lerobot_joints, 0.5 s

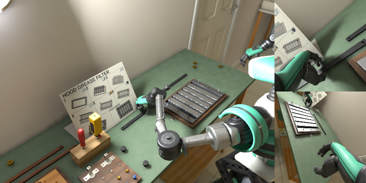R joints 60 89 -34 97 115 -77 -42, 469 -405 152, 0 0 -100, 63 78 0, 40, tips 14 20 124, 24 74 126, 7 75 125, -10 40 66, -21 40 59. L joints 72 70 -64 106 51 -68 54, 572 345 23, 0 1 -100, -97 -26 0, 31, tips 15 -24 124, 24 -69 125, 6 -70 125, -10 -40 66, -21 -39 60. Torso joints 195. Base. Camera -284 938 991, 66 -42 -62, -53 -85 1
{"right_j1.pos": 60.2, "right_j2.pos": 88.5, "right_j3.pos": -34.3, "right_j4.pos": 97.3, "right_j5.pos": 115.4, "right_j6.pos": -77.4, "right_j7.pos": -41.9, "right_grip.pos": 42, "right_thumb_x.pos": 14.5, "right_thumb_y.pos": 19.5, "right_thumb_z.pos": 124.4, "right_index_x.pos": 23.7, "right_index_y.pos": 74.4, "right_index_z.pos": 125.8, "right_middle_x.pos": 6.7, "right_middle_y.pos": 74.7, "right_middle_z.pos": 125.0, "right_ring_x.pos": -9.8, "right_ring_y.pos": 40.0, "right_ring_z.pos": 65.9, "right_little_x.pos": -21.1, "right_little_y.pos": 39.6, "right_little_z.pos": 59.0, "left_j1.pos": 72.5, "left_j2.pos": 70.5, "left_j3.pos": -63.9, "left_j4.pos": 106.4, "left_j5.pos": 51.5, "left_j6.pos": -68.5, "left_j7.pos": 53.8, "left_grip.pos": 32, "left_thumb_x.pos": 15.3, "left_thumb_y.pos": -24.0, "left_thumb_z.pos": 124.3, "left_index_x.pos": 23.9, "left_index_y.pos": -69.4, "left_index_z.pos": 125.0, "left_middle_x.pos": 6.3, "left_middle_y.pos": -70.3, "left_middle_z.pos": 125.2, "left_ring_x.pos": -10.0, "left_ring_y.pos": -40.1, "left_ring_z.pos": 66.3, "left_little_x.pos": -21.0, "left_little_y.pos": -38.6, "left_little_z.pos": 59.5, "t1.pos": 194.6, "forward.pos": 0.0, "left.pos": 0.0, "turn_left.pos": 0.0}

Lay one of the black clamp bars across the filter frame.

{"right_j1.pos": 60.3, "right_j2.pos": 88.3, "right_j3.pos": -34.3, "right_j4.pos": 97.2, "right_j5.pos": 115.2, "right_j6.pos": -77.6, "right_j7.pos": -41.8, "right_grip.pos": 42, "right_thumb_x.pos": 14.6, "right_thumb_y.pos": 20.0, "right_thumb_z.pos": 124.4, "right_index_x.pos": 23.6, "right_index_y.pos": 74.1, "right_index_z.pos": 125.8, "right_middle_x.pos": 6.7, "right_middle_y.pos": 74.8, "right_middle_z.pos": 124.9, "right_ring_x.pos": -9.8, "right_ring_y.pos": 40.0, "right_ring_z.pos": 65.6, "right_little_x.pos": -21.8, "right_little_y.pos": 39.6, "right_little_z.pos": 58.5, "left_j1.pos": 71.1, "left_j2.pos": 70.4, "left_j3.pos": -64.3, "left_j4.pos": 106.0, "left_j5.pos": 50.3, "left_j6.pos": -66.9, "left_j7.pos": 54.4, "left_grip.pos": 32, "left_thumb_x.pos": 15.4, "left_thumb_y.pos": -23.7, "left_thumb_z.pos": 124.3, "left_index_x.pos": 23.9, "left_index_y.pos": -69.3, "left_index_z.pos": 125.0, "left_middle_x.pos": 6.3, "left_middle_y.pos": -70.4, "left_middle_z.pos": 125.2, "left_ring_x.pos": -10.0, "left_ring_y.pos": -40.1, "left_ring_z.pos": 66.5, "left_little_x.pos": -20.7, "left_little_y.pos": -38.6, "left_little_z.pos": 59.5, "t1.pos": 194.6, "forward.pos": 0.0, "left.pos": 0.0, "turn_left.pos": 0.0}
